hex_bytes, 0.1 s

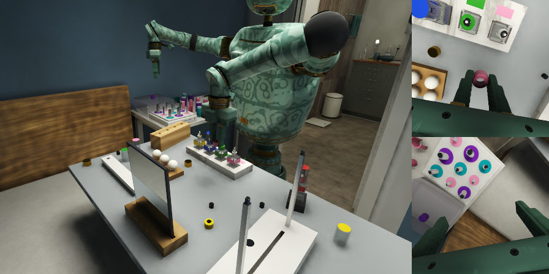R -251 219 1300, 1 100 0, 9 0 -100, 110. L 44 336 724, -1 100 0, 72 1 -70, 23. Base. Camera 1275, 1 41 91, 100 -2 0

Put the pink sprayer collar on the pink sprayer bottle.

800800800800800800000800800800800800800E088077FA89C
